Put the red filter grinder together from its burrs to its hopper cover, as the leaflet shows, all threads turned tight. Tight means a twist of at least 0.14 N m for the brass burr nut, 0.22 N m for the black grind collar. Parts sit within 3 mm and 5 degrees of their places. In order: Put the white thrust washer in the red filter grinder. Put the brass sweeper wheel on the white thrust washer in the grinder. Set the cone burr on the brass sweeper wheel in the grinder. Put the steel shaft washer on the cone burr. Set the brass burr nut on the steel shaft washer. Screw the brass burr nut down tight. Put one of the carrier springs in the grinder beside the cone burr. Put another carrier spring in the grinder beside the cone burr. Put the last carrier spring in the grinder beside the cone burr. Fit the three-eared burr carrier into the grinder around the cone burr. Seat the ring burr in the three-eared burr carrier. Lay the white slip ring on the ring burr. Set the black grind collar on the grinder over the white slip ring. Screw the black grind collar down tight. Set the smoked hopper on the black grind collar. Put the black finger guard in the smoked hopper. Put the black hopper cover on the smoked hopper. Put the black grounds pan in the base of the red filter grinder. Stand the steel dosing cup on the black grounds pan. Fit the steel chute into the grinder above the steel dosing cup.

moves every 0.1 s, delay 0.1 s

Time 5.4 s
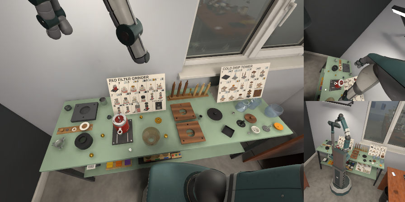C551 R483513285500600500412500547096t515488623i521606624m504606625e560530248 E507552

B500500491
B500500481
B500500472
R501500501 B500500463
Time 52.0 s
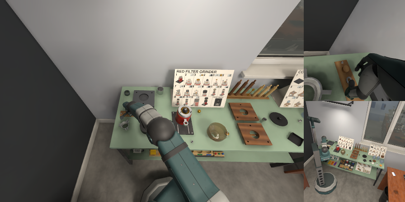C554 R453707375500600500449500586019t517524607i517571607m506543575e507601292 E549554

R502505499t500502499i500498500m500500499
R503511497t500502500i500497500
R503513498t500502499
R502512499t500501500
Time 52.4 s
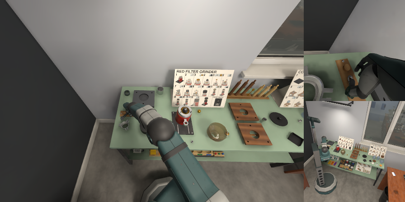C554 R454710374500600500449500586015t517526606i517569608m506543574e507602292 E549554

R501507499i500498500
Rt500498500i500500501
Rt500499500i500500501
Rt501504500i501495500
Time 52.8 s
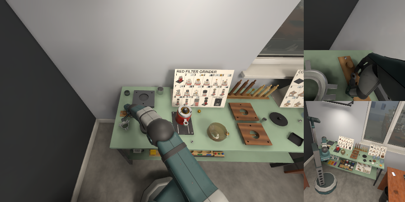C554 R454713374500600500449500586014t517526606i517567608m506543574e507604292 E549554

hold
Ri501495499m500500501
Rt500503500i500495500
Ri500495500
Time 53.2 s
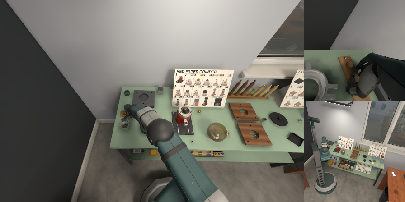C554 R454713374500600500449500586008t518530606i518562608m506543574e507604292 E549554

Rt500502500i500495500
Rt500500499i500499499m500501499
Rt501502498i501498498m500500497
hold
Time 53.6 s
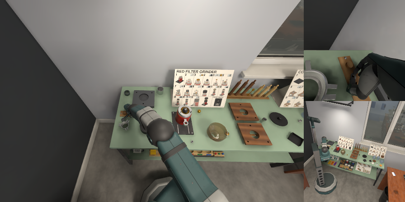C554 R454713374500600500449500586007t517530607i518560608m506543574e507604292 E549554

Rt501504499i501496499m500500497
Rm500500497
Rt500503499m500500497
Rm500500497
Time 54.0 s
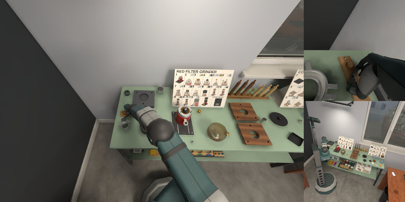C554 R454713374500600500449500586006t518531607i519560608m507543571e507604292 E549554

R500498500
R501487500t500503498i500495498m500500497
R505473500
R516463498500502500500
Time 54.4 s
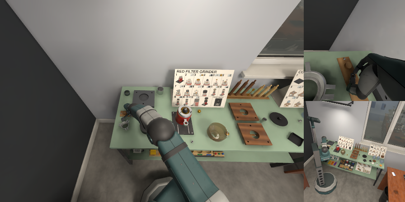C554 R455709374500600500449500586006t518531607i518560609m507543567e507602292 E549554

R527460496500504500500m500501498
R537462495500505500500
R543467495500506500500
R547472495499507500500
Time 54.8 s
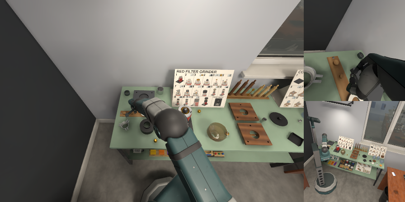C554 R468693372500600501454499589006t518531607i518560609m507544565e513583290 E549554

R550475495499507499500
R552478494499507499500
R553480494499508500500
R554482494500509500500
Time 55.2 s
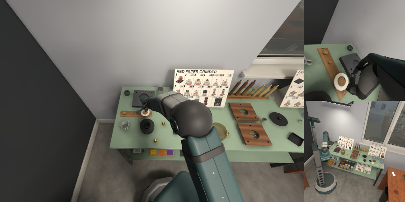C554 R489683369500600500464500593006t518531607i518560609m507544564e523568287 E549554

R554483494500509500500
R555483495499509499500
R555484495499509499500
R555486494499509500500
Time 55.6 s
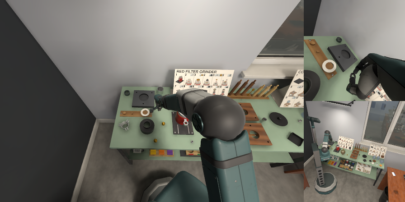C554 R511675367500600500477500597006t518531607i518560609m507544564e534558283 E549554

R555487494500510500500
R556488494500510500500
R557489494500510499500
R556493494499510499500
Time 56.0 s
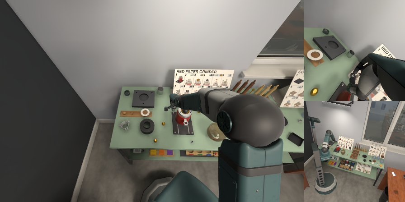C554 R534670364500600501492499600006t518531607i518560609m507544564e544551278 E549554

R553498494499510500500
R540506496500508500500
R526512497500505500500
R514509498
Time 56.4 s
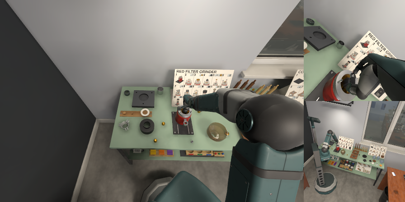C554 R553670362500600500505500600006t518531607i518560609m507544564e552550276 E549554

R506504499
hold
hold
R501500501502503501500
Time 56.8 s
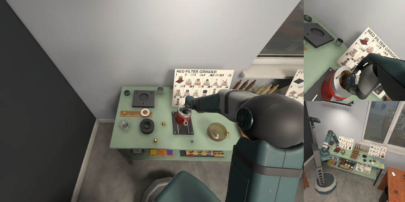C554 R555672361500600500507500600006t518531607i518560609m507544564e554551278 E549554

R501501501503505503500
R501502501502505503500
R501504501502503502500
R501507500
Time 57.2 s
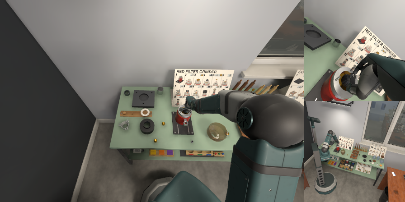C554 R555673362496600503512497599006t518531607i518560609m507544564e554551278 E549554

R500509500t500502499i501496498
R500506500t500501499i500499499
Rt500499500i500501500
R500500499t500496501i500503500
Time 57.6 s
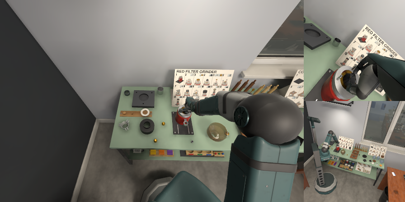C554 R556676362496600504513497599006t518531607i518560609m507544564e554553280 E549554

Rt500495500i500504500
R500500500t500498500i500505500m500499503
Ri500503499m500500506
Rm500499507
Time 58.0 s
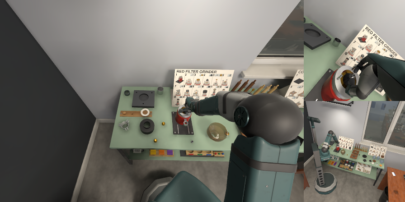C554 R556676362496600504513496599012t518527607i518565608m507544566e554553280 E549554

Rm500500506
Ri499499500m500500504
hold
hold
R500494500m500500501
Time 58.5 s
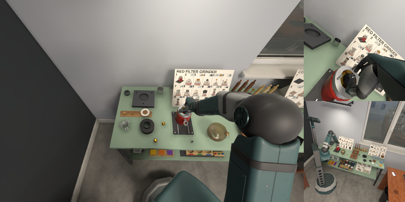C554 R556676362496600504513496599011t518528607i517565608m507544573e554553280 E549554

R500488500
R500487499
R500489500
R500494500
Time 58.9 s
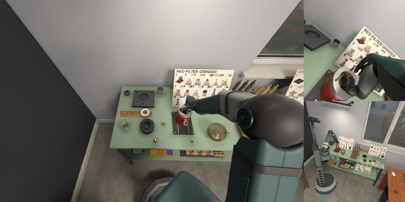C554 R556672362496600504513496599011t518528607i517565608m507544574e554551277 E549554

R500498500
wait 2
Rt500500501i500501502
Rt500494509i498509511
Rt499479517i497524517
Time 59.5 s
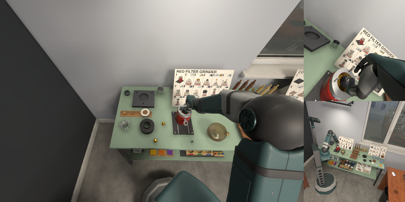C554 R555670362496600504513496599011t518528607i517565608m507544574e554550276 E549554

Rt499467515i498533513
Rt499470508i500527505
Rt499478500
Rt498489499i501508499
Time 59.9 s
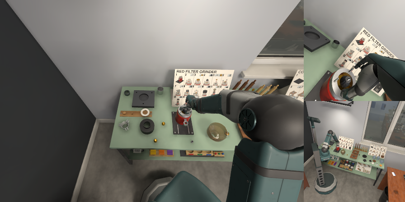C554 R556670362496600504513496599057t517499625i515598625m507544574e554550276 E549554

hold
hold
hold
hold
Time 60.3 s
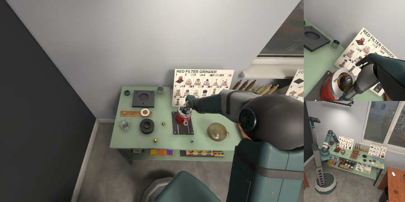C554 R555670362496600504513496599072t515488623i516606624m507544574e554550276 E549554

R501498500t500504501i500499500
R505489499499501500500t500515502i500489502
R510481498499502500500i500483501
R519483497498504500500i500484501
R526489497497505500500i500488500
